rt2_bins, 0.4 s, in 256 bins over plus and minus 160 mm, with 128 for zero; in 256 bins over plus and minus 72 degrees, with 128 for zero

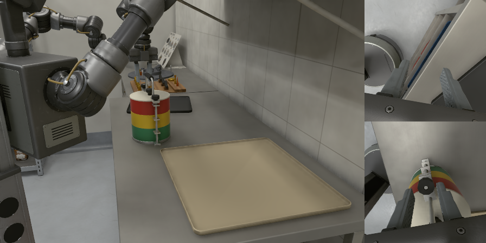R 462 -132 216, 0 0 -100, 81 -58 0, 35. L 580 261 122, 1 0 -100, 91 -41 1, 49. Base. Camera -453 -963 484, 77 54 -35, 57 -82 0

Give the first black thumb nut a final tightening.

0 128 128 122 128 128 128 174 128 128 128 128 128 128 142 128 128 128
